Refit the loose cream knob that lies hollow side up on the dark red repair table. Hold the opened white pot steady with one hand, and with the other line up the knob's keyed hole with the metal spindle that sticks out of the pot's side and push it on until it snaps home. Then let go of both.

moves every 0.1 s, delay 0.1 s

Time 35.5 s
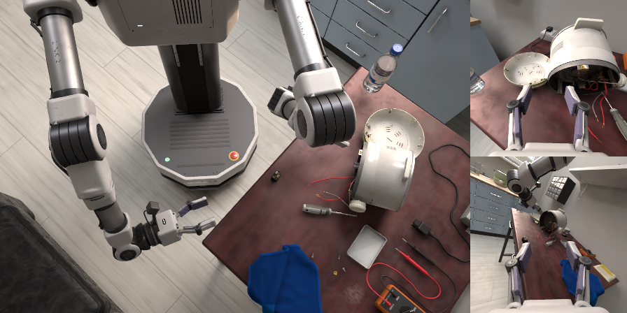C572 R481744294593501537533451419063e419680320 L579752353587543477475499403060e541663324

done
